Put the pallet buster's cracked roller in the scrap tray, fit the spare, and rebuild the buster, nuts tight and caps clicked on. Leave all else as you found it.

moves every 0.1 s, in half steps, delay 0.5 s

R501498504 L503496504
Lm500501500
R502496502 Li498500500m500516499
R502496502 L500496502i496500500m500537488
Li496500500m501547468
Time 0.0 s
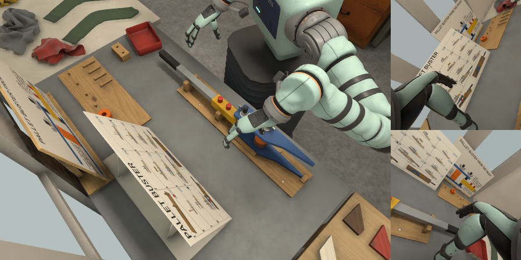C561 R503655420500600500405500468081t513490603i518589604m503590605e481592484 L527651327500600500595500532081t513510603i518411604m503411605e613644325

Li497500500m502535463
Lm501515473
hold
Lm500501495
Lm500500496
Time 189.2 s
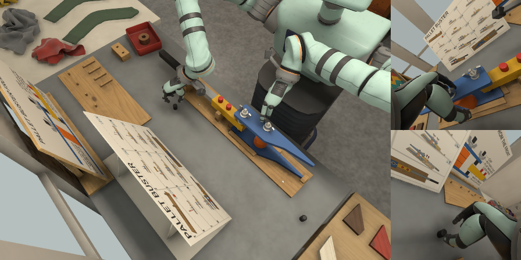C561 R476694387501600500400501497016t513520604i513560606m505536562e491615454 L551671361500600500547500588035t513492604i512425605m506464562e611613327

L449498483500488498500e460514506
L445498510500488500500i500496500
L459498536500488502500i500497500
L479498553500488502500i501498500e457462553
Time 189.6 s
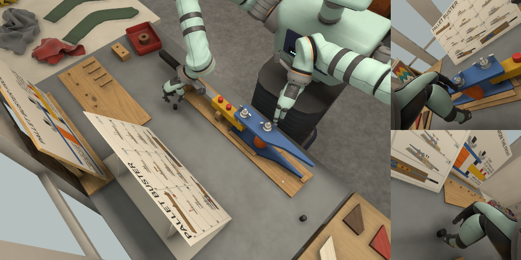C561 R476694387501600500400501497016t513520604i513560606m505536562e491615454 L559671356499600500539501592031t513492604i513433605m506464562e619611325

L508498553498488500500e478444560
L533496544498488500500e499444553
L548496522500488502500i501505500e521456531
L552496495502488502500e533474505
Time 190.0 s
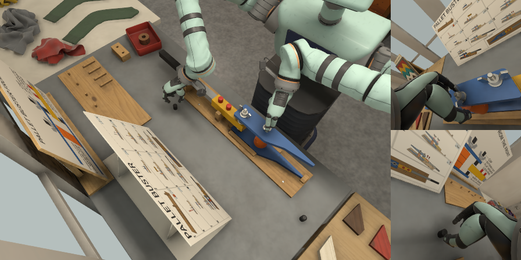C561 R476694386501600500400501497016t513520604i513560606m505536562e491615454 L549672351501600500530500596032t513492604i512430606m506464562e612613327

L540496468502488500500i500505500e532496483
L519498451500488498500i499502500
L491500449500488498500
L468500458500488500500i499497499
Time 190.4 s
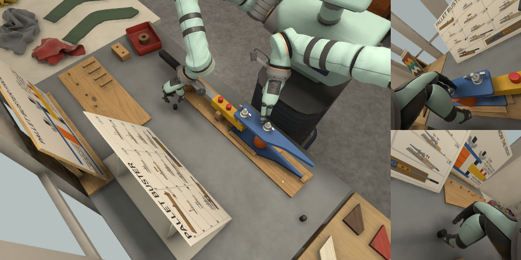C561 R476694387501600500400501497016t513520604i513560606m505536562e491615454 L549672362500600499520501598035t513492604i513425605m506464562e607602339

L463500481500490500500i499496499
L470498500500492500500i499496500
L485496506i500496500
hold
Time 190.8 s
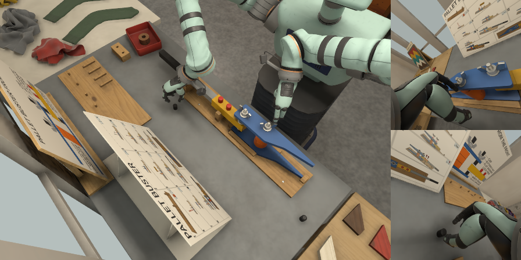C561 R476694387501600500400501497016t513520604i513560606m505536562e491615454 L557672357500600500512500599031t513492604i514434606m506464562e614599338

hold
Li502500501
Li502501501
L506498501
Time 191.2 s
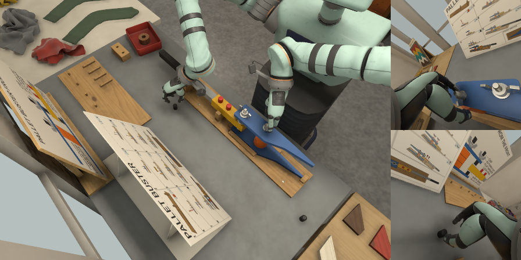C561 R476694387501600500400501497016t513520604i513560606m505536562e491615454 L550672351501600500503500600032t513492604i511430605m506464562e609600339

L510496501t500498500i501503500
L510496499i500504500
L506496497t500494500i500504500
L501498496t501485498i501513499m500500498
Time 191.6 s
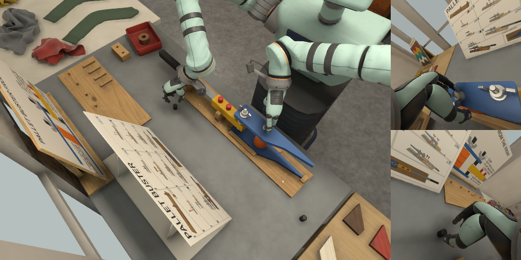C561 R476694387501600500400501497016t513520604i513560606m505536562e491615454 L549672351500600500503500600033t513492604i512427605m506464562e609600339

L501498496t500499500i500501500m500500501
L501498496t500499500i500503500
L501496496t500496500i500507499m500500501
L501496496t501485497i501516497m500500497
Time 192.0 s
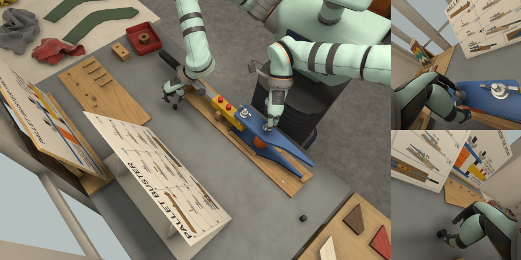C561 R476694387501600500400501497016t513520604i513560606m505536562e491615454 L550672351500600500503500600031t513490604i513430605m506464562e610600338

L501498496t501483496i502517496
L502498498t502480494i503521494m500500497
L500496500500502500500t501483494i503522492m500500497
L500496502500508500500t500491498i502515495
